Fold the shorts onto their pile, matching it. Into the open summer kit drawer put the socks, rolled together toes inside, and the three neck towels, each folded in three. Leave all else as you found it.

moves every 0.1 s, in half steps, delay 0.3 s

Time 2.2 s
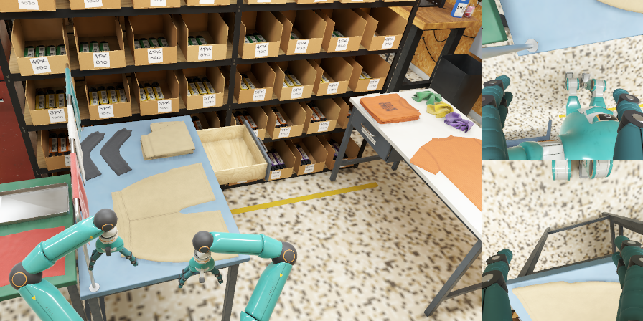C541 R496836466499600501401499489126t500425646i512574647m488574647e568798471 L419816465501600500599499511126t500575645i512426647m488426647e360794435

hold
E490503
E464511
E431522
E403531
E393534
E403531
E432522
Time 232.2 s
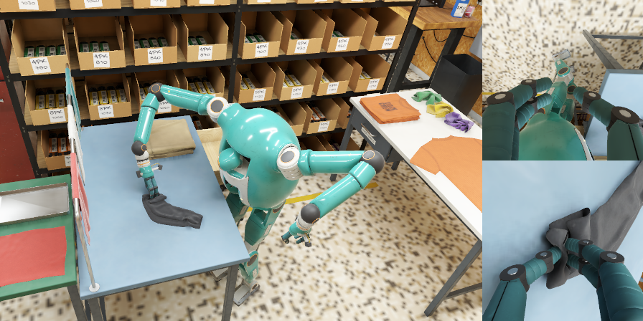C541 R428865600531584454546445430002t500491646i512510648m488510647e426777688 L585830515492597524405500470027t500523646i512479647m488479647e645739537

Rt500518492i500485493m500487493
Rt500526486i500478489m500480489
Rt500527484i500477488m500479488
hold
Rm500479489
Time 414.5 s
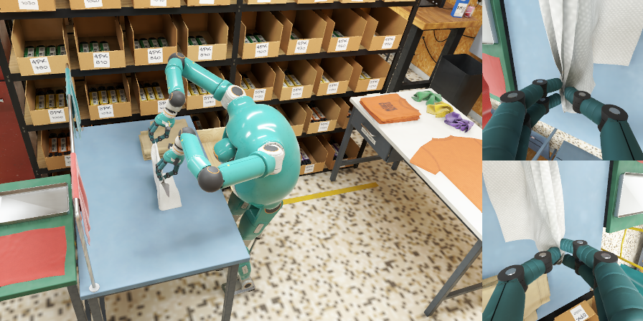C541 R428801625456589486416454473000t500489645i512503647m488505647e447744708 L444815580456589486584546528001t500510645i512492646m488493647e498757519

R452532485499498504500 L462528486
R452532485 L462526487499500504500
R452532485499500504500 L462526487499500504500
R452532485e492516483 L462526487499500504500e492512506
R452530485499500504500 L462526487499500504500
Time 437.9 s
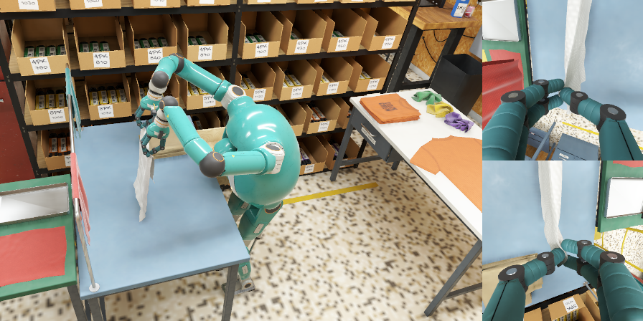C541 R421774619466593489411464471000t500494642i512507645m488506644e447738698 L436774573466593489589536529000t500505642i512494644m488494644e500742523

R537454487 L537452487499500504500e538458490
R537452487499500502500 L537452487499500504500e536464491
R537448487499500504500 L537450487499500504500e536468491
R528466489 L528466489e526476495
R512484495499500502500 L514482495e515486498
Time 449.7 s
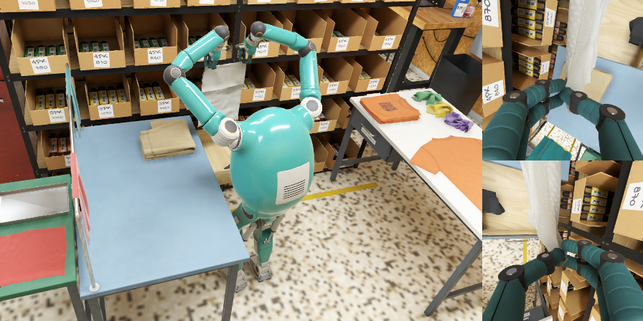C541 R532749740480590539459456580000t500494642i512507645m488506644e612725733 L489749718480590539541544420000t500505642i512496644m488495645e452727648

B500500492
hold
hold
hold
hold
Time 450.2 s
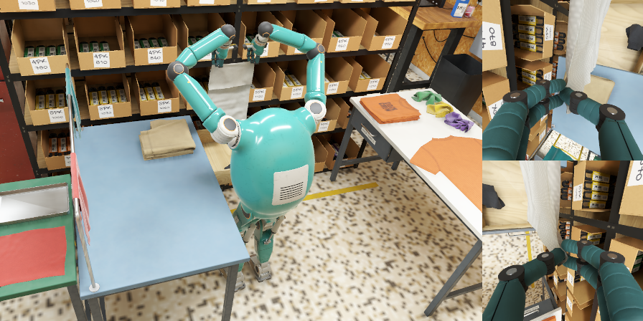C541 R539749741483590540464456582000t500494642i512507645m488506644e617725730 L495749722482590541536544418000t500505642i512496644m488495645e454727653

hold
hold
hold
hold
hold
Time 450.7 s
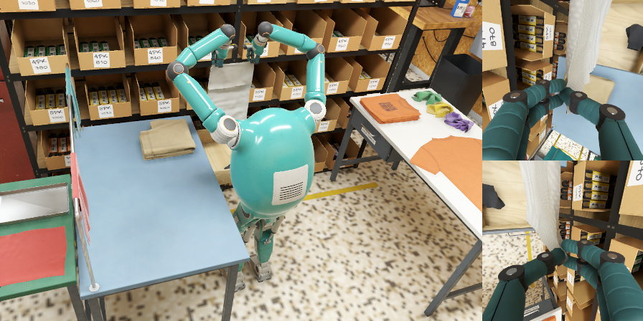C541 R539749741483590541464456582000t500494642i512507645m488506644e617725730 L495749722482590541536544418000t500505642i512496644m488495645e454727653

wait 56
R501504498t500517490 L500504500
R505524494496502498500e512496497 L505524498496502498500
R511548490493504497500e519498498 L509548495493504497500
R515558487493506497500e521506503 L510560493493506497500
R514558484492506498500e516516509 L510558492493506497500
R514560484490506498500 L510562492491506496500
R513558486491504496500 L510560493491506496500
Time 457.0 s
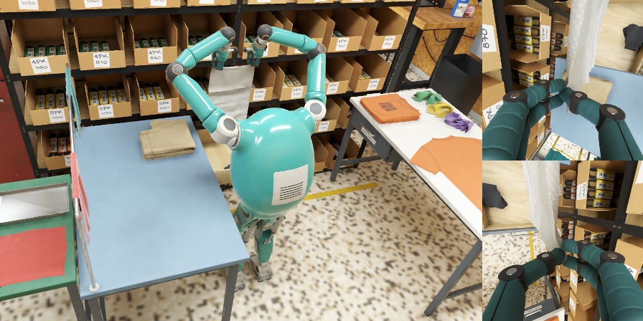C541 R541756739485591538465459584000t500495642i512507645m488506644e620725730 L496755721484591538535541416000t500505642i512496644m488495645e452730654

R512560488493504497500 L510560493493504497500
R510560487492502498500 L508560493493502497500
R508560488492500498500 L504560491492502498500
R504562491493500497500 L502562490492500498500
R502562490493500497500 L502562490493500497500
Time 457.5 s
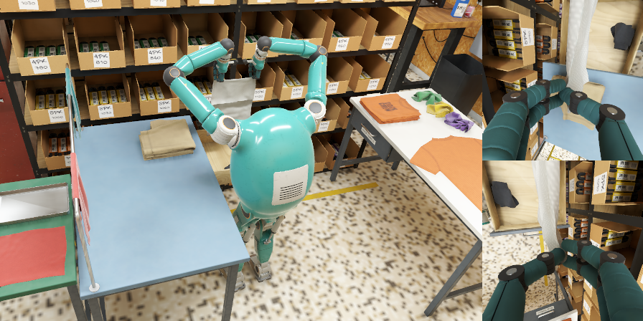C541 R544772735489594532468466589000t500495642i512507645m488506644e623731733 L499772719489594532532534412000t500505642i512496644m488495645e448736655

R502562490491500496500 L502562490491500496500
R504560491491500496500e499520511 L504560491491500496500
R504562491492500498500e500530513 L504562491493500497500e493522506
R505560489492500498500e499538517 L503562488493500497500
R503556488492500498500e496532514 L502556490495500497500
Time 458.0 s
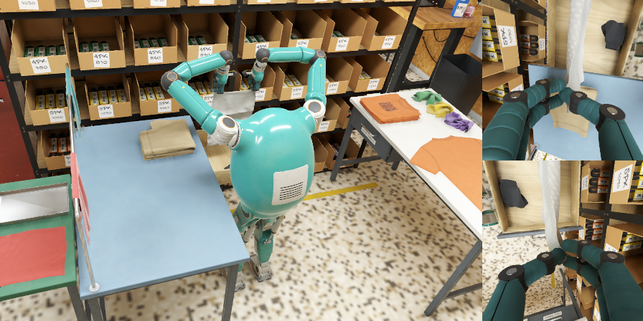C541 R545789732492596525467474591000t500495642i512507645m488506644e622738737 L500788716491596525533526409000t500505642i512496644m488495645e446744657

R503536495 L503538495
R501510498 L501510498498500499500
hold
L500500500
hold
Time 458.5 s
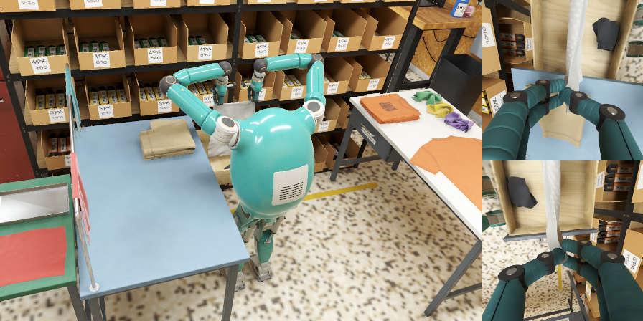C541 R546802730493598520467479592000t500495642i512507645m488506644e622744740 L501802714493598520533521408000t500504642i512496645m488495645e444748658

hold
R499520502 L499518502
R501538503 L499536502
R501546503 L499546502499500502500
R500544504 L498544504
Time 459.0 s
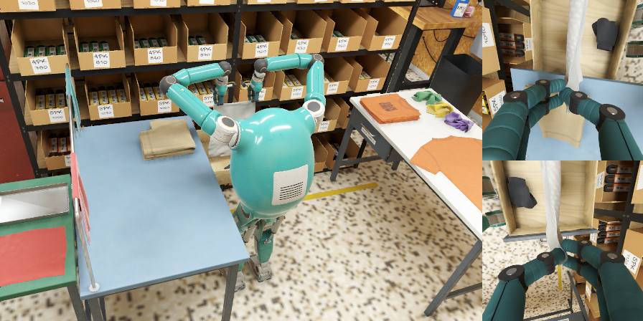C541 R546802730493598520467479592000t500495642i512507645m488506644e622745740 L501802714493598520533521408000t500504642i512496645m488495645e444749659

R499544506 L497542505
R498540508 L497542507502502501500
R493538515504500502500 L494538517504502502500
R491534524505500503500 L491534524504500502500
R491532529506500501500 L489532528505500503500e503512508
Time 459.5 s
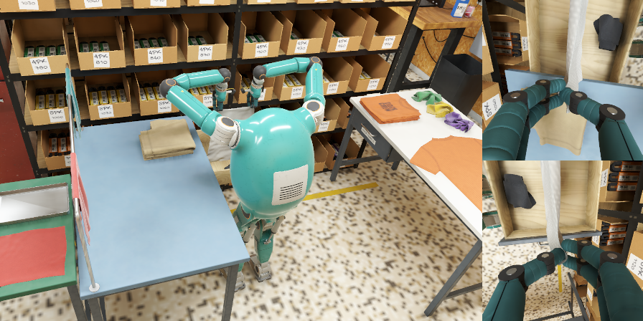C541 R546814732493598520467479592000t500495642i512507645m488506644e621752742 L500814715493598520533521408000t500504642i512496645m488495645e444755661

R490532531506500501500 L489532528505500503500
R489532528505500503500 L489532528506500501500
R489532528505500503500 L489532528506500501500
R489532528505500503500 L488532530505500503500
R489530528505500503500 L489532528505500503500
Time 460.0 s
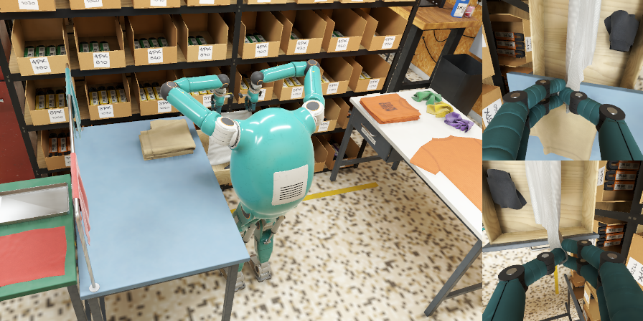C541 R543823739492597524468475591000t500495642i512507645m488506644e620757744 L498823722491597523532525409000t500504642i512496645m488495645e444760663

R491532529505500503500 L489532528505500503500
R489532528505500503500e495514502 L489532528507502503500
R489532528505500503500e493514501 L489532528
R489532528505500503500e495516502 L489532528506500501500
R491532529505500503500 L488532530508500502500
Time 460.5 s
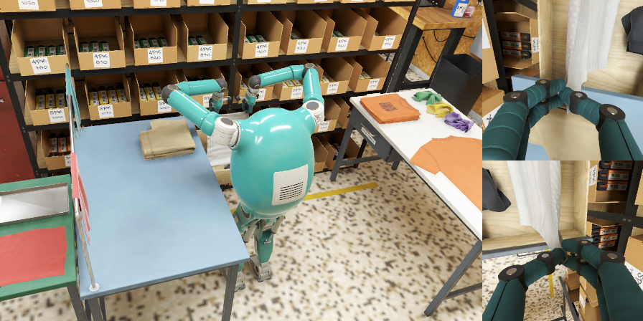C541 R540832747490595529468470590000t500495642i512507645m488506644e618762745 L495832730489595528532530410000t500505642i512496645m488495645e445766666

R490530531507500503500 L488530530507500503500
R488530530507500503500 L488530530507500503500
R488530530507498503500 L488530530507500503500
R488530530507500503500 L489530528506500501500
R490532531507500503500 L489530528506500501500
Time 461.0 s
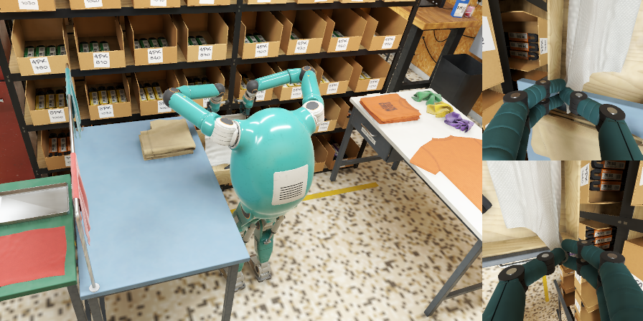C541 R538839754488594533469465588000t500495642i512507645m488506644e616766745 L492839738488594533531535412000t500505642i512496644m488495645e446770667

R488532530505500503500 L488530530507500503500
R490530531506500501500 L488530530507500503500
R488528530507500503500 L488532530507500503500e510516511
R489530528507500503500 L488530530507502503500
R491532529507500503500 L490528531508502502500
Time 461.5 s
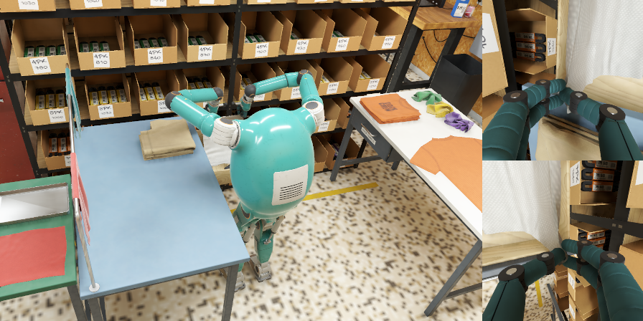C541 R534849763486591539469459586000t500495642i512507645m488506644e613773745 L489848747485591539531542414000t500505642i512496644m488495645e449778670

R490530531507500503500e487516499 L490530531508500502500
R490530531507500503500 L488532530507500503500
R489528528505500503500 L489528528505500503500
R494520517504500502500 L492518516504500502500
hold
